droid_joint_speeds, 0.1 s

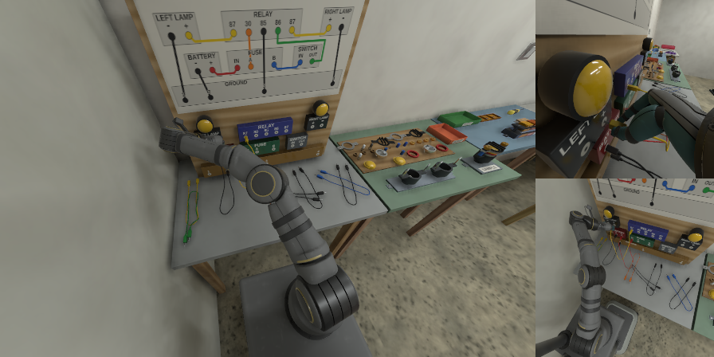R joints -9 59 60 51 80 -98 -28, 630 185 220, 64 0 -77, 0 -100 0, 3, tips 13 27 105, 13 47 106, 5 38 55. Torso joints 518. Base. Head -15 48. Camera 15 139 669, 65 -17 -74, -26 -97 0

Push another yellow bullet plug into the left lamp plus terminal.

[0.00, 0.00, 0.00, 0.00, 0.00, 0.00, 0.00, 1.00, 0.008, 0.010, 0.000, 0.000, -0.010, 0.000, 0.000, 0.000, 0.000, 0.000, 0.000, 0.000, 0.00, 0.00, 0.00]
